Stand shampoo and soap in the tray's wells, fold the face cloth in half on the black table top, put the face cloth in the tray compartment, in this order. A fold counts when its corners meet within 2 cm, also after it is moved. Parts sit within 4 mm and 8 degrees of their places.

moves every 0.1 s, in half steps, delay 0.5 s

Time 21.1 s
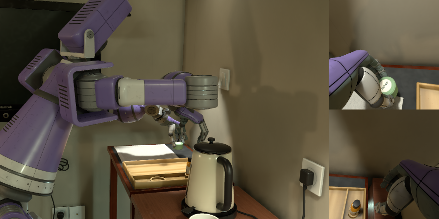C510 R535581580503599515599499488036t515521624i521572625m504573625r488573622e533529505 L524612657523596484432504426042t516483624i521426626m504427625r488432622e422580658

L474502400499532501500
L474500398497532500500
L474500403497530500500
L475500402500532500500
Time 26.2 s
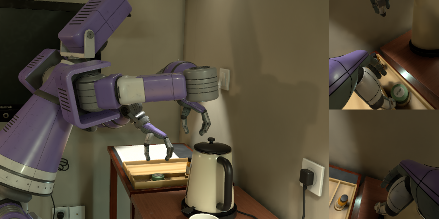C510 R535576577500600500600500497036t515521624i521572625m504573625r488573622e532525505 L503607591504596472400503496057t515490624i521418626m504418625r488417622e424585653

Lt500515498i496487497r502527452
Lm501506481r501510465
Lm500502493r500499487
Lm500500495r500500495
Lm500499496
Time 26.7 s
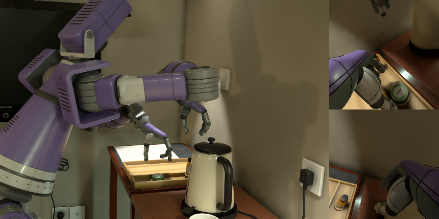C510 R535576577500600500600500497036t515521624i521572625m504573625r488573622e532525505 L503607591504596472400503496064t515504625i517401625m505451597r489450602e424585653

Rt500497501i499504502m500497498
Rt500488502i498514502m501484488r500490495
Rt500480501i496522501m501473471r501473479
Rt500473498i495527497m502477461r502468458
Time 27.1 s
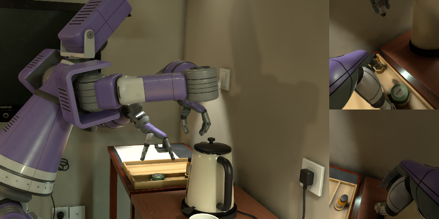C510 R535576577500600500600500497036t515521624i521572625m504573625r488573622e532525505 L503607591504596472400503496072t515512623i515394624m506457577r489459568e424585653

Rt500478497m501487466r503479455
Rm501497478r501495470
Rt500493499i499504499r500499488
Rm500500495r500500494
